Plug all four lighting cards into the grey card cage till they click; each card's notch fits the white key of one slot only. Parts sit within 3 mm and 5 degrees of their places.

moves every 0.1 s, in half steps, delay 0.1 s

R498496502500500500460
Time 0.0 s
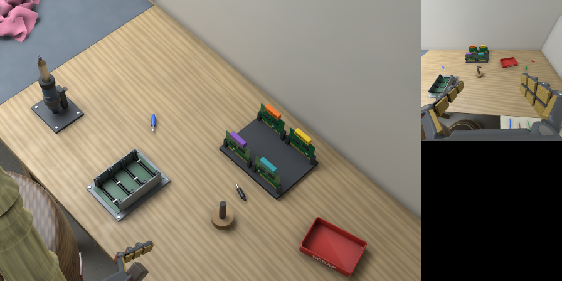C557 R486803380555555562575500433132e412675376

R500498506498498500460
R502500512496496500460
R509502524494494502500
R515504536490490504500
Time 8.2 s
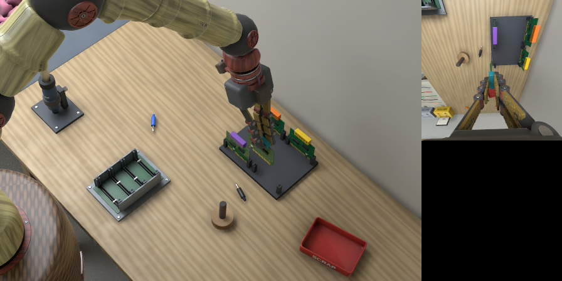C557 R527821465523594476572500569011e444687439

R402496507502500502500
R392496507502502504500
R392496507
R392498507502500504500
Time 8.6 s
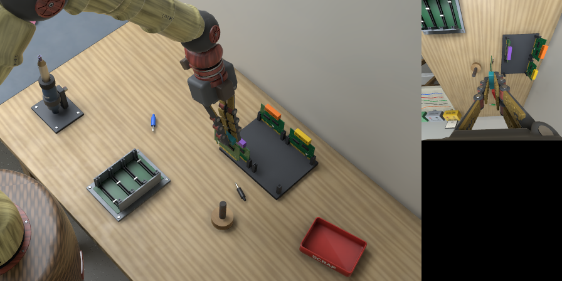C557 R507821467522595477572499569011e432681437

R392498507
R392500507502500504500e456480497
R394504507504500506500e462482499
R404510507
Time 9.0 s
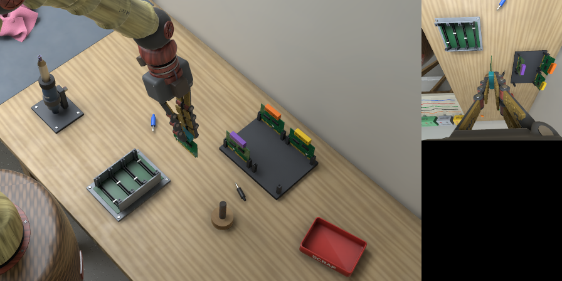C557 R484821469521595478572499569011e420676435

R414516505
R432522504
R448526504
R468528501
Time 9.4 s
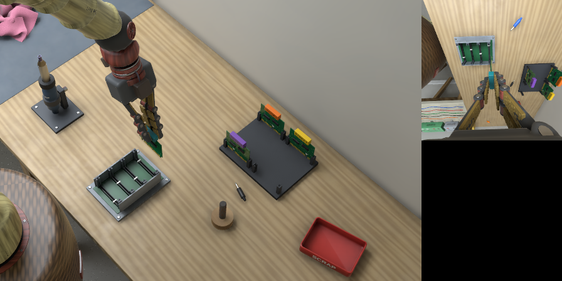C557 R465825470520596479572500569011e413674435

R482528499
R490526498
R496522498
R498516498
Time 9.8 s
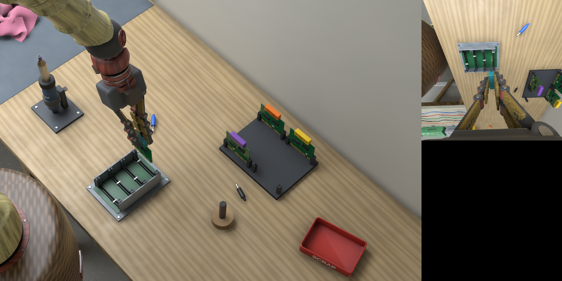C557 R461831471519596479572500569011e414677439

R498508498
R498502498
hold
hold
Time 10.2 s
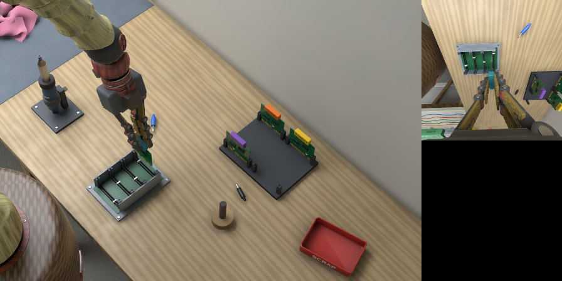C557 R461834471519596480572500569011e415678441

hold
R502500500
R504506502500500502500
R506514506498500502500
R506520508496502502500
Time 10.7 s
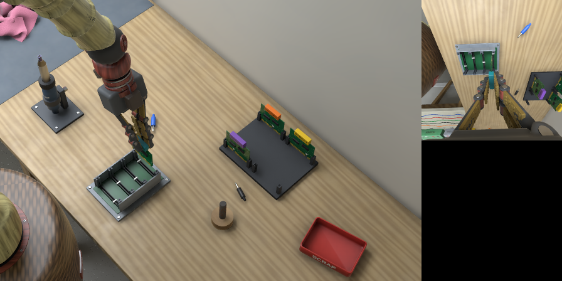C557 R461835471519596480572501569011e416679442

R502522506
R500518500
R500512494
R500508492
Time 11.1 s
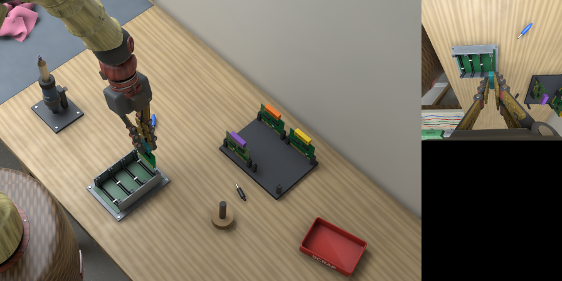C557 R463840473517596477573503568011e420683447

R502508492
R502508494
R500510496498500498500
R498512500494500494500
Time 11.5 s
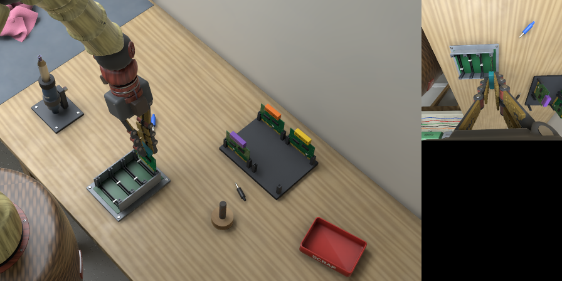C557 R463842472517596478573502569011e421684447

R496514500492500492500
R496512500492500494500
R496508498
R498504496498500498500
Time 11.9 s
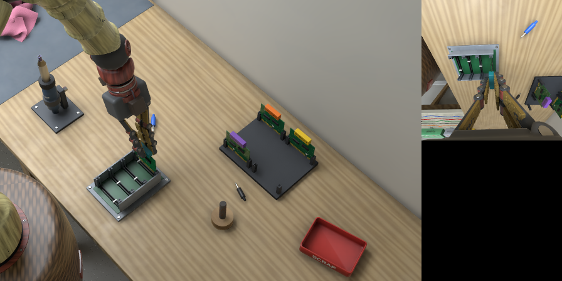C557 R462845473521594474573503568011e421686451

R498500496
hold
R498500496
R498506496
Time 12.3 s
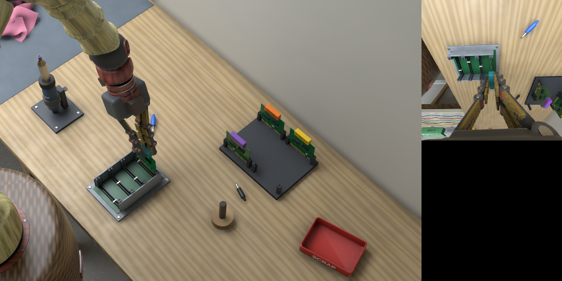C557 R462845473521594474573503568011e421687452

R498514496
R498522496
R500526496
R498524496
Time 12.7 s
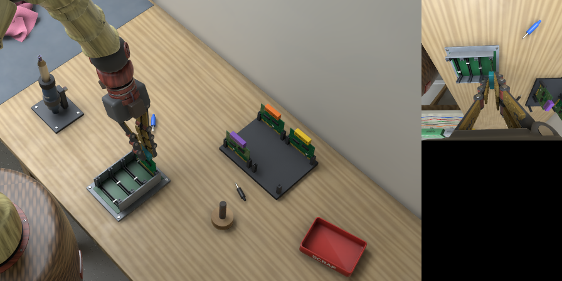C557 R462848473521594473573503569011e422689453

R498524496
R498524496
hold
R498518496
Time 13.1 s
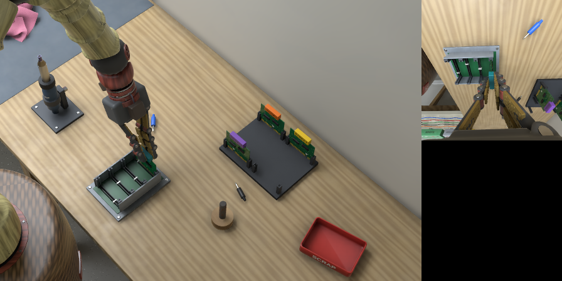C557 R462849473522594473573503569011e422690455

R498510496
R498504496
R498498496
R498496496
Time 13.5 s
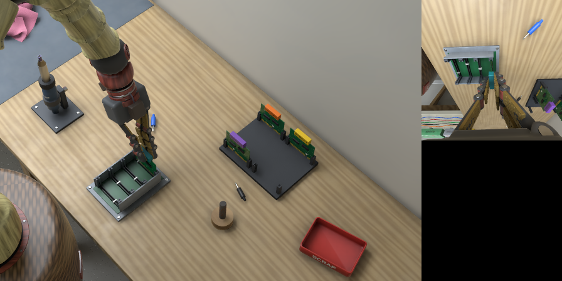C557 R462849473522594473573503569011e422690455

hold
hold
R498496496500500502510
hold
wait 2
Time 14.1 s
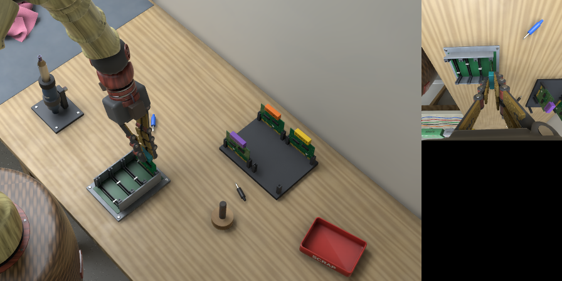C557 R462849473522594473573503569011e422690454

hold
hold
hold
hold
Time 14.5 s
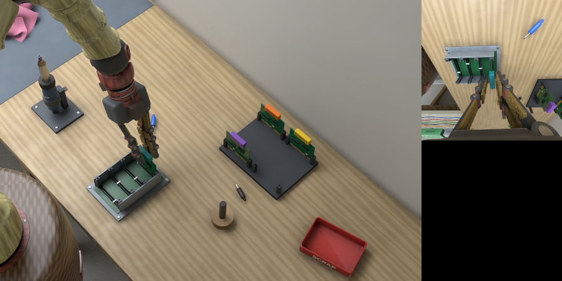C557 R462849473521594473573504569021e422690454

hold
hold
R498490498
R498480498
R498464498
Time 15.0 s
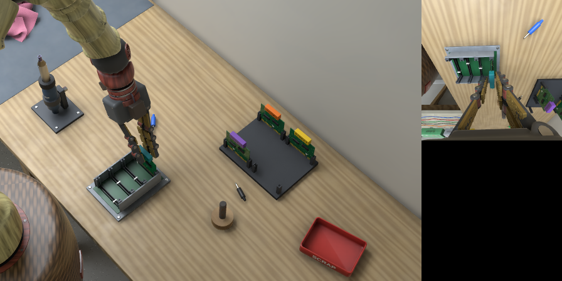C557 R462848473521594473573504569021e422689454

R500450498500500500515
R510444500
R526444503
R554454508500500500500
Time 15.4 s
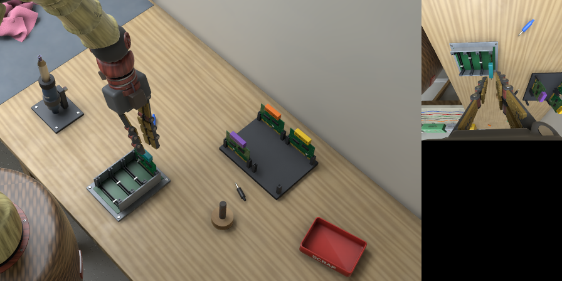C557 R464838473521594473572503569021e419684448

R578466514502500498500
R592480513
R596486513
R598492515502500498500
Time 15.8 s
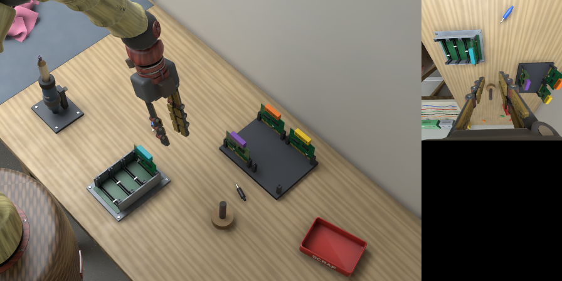C557 R482832476521594474573503569036e424683446

R599496517
R594500515502500496500
R590500515
R578504512
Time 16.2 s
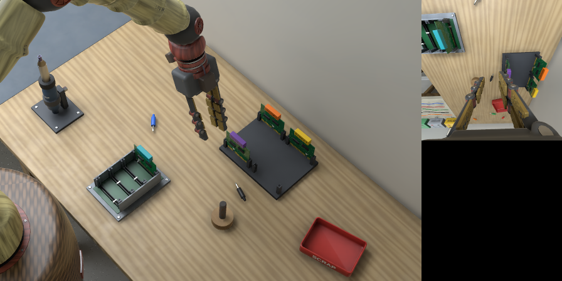C557 R503832480521594475573501568036e435688448

R566508508502500498500
R546510507
R528512503
R510514502
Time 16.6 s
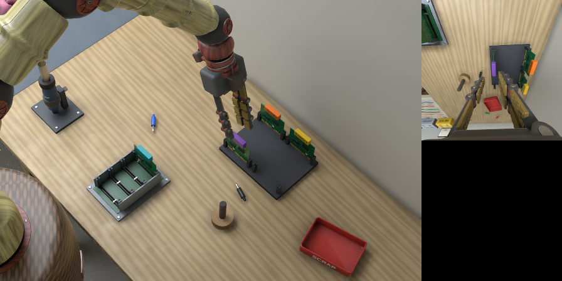C557 R516835482521595476573501568036e443694451

R500512500
hold
R498498498
hold
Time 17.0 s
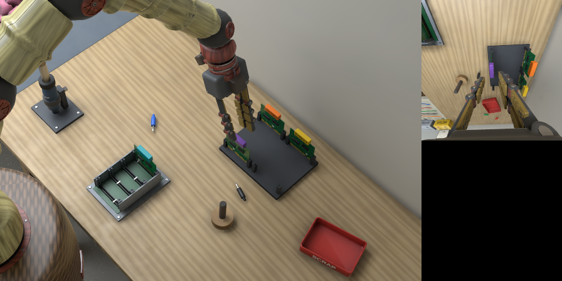C557 R517837483522594476573500568036e445696452

hold
R500504498
R500512498
R500524498
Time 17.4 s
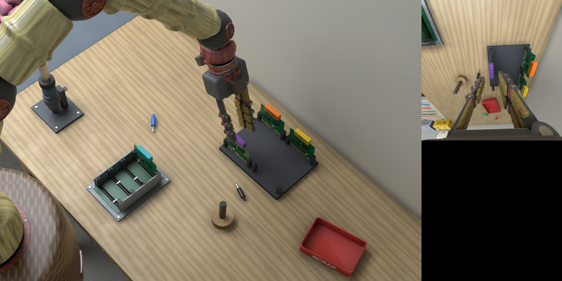C557 R517838483522594476573500568036e445697452

R500532500500498498490
R500536500
R498530500
R498522496502500500500
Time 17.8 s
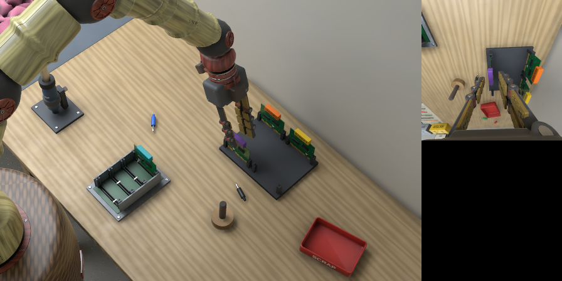C557 R518846483523594476572500569035e448701454

R498512496
R498502498
hold
hold
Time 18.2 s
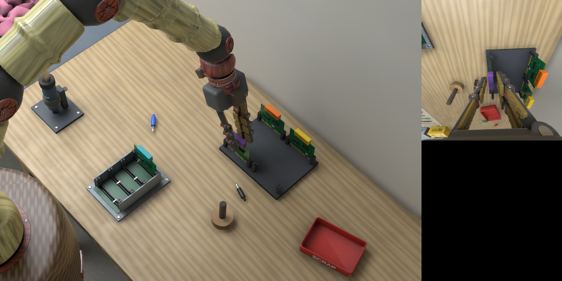C557 R518849483523594476572500569026e449703455

R498496498500500500474
hold
hold
hold
hold
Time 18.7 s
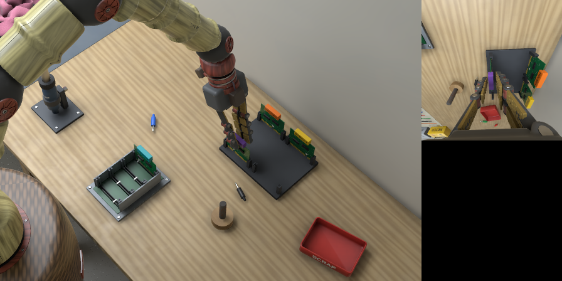C557 R518849483523594476572500569018e449703455

hold
hold
hold
hold
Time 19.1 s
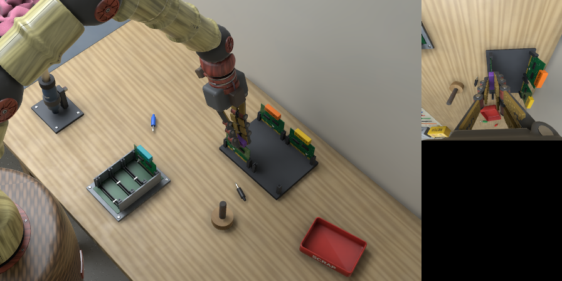C557 R518849483523594476572500569011e449703455

hold
hold
hold
R498488498
R498478498
